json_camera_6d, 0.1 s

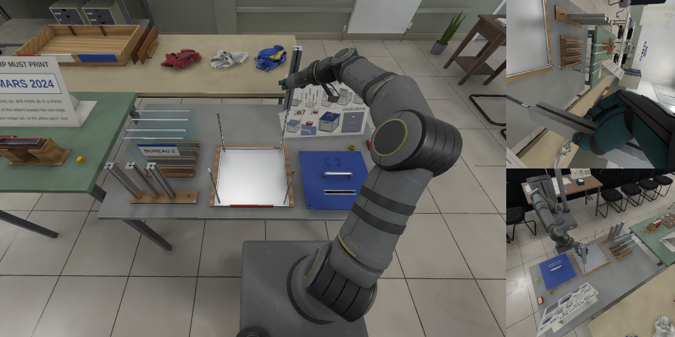R 128 -282 720, -1 -25 97, -99 11 1, 20, tips 17 22 104, 18 55 106, 3 53 104. Base. Head 0 56. Camera 820, 0 -56 -83
{"arm": {"position": [0.128, -0.282, 0.720], "rotation": [0.110, 0.962, 0.249, -0.994, 0.110, 0.014], "gripper": 0.020, "thumb": [0.017, 0.022, 0.104], "index": [0.018, 0.055, 0.106], "middle": [0.003, 0.053, 0.104]}, "base": [0.000, 0.000, 0.000], "head": [-0.001, 0.978]}

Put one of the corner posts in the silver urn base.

{"arm": {"position": [0.129, -0.278, 0.724], "rotation": [0.128, 0.964, 0.232, -0.992, 0.129, 0.010], "gripper": 0.005, "thumb": [0.017, 0.046, 0.095], "index": [0.017, 0.040, 0.100], "middle": [0.004, 0.045, 0.101]}, "base": [0.000, 0.000, 0.000], "head": [-0.002, 0.978]}
